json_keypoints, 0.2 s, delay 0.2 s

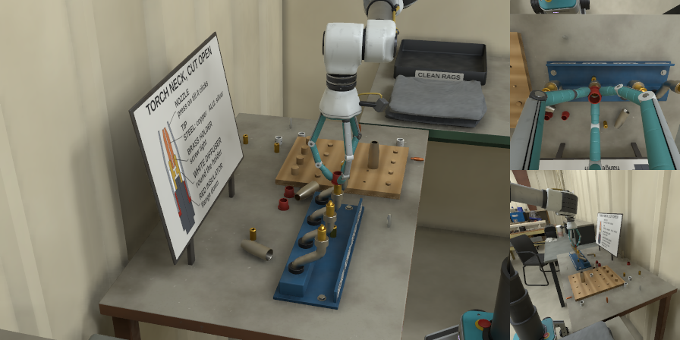R 486 189 165, 0 1 -100, 57 82 1, 17, tips 0 -15 199, 13 7 199, -13 7 199. Base. Camera 394 1449 869, 18 -86 -48, -98 -20 -2
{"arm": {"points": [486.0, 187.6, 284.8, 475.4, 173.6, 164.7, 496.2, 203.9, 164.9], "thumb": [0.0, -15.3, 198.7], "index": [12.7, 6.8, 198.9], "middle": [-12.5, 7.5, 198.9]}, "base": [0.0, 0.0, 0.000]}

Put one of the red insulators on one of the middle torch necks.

{"arm": {"points": [485.8, 187.6, 273.8, 479.4, 179.8, 153.7, 491.7, 197.6, 153.9], "thumb": [0.0, -5.3, 195.4], "index": [-0.8, -0.6, 193.4], "middle": [0.6, -0.2, 193.4]}}
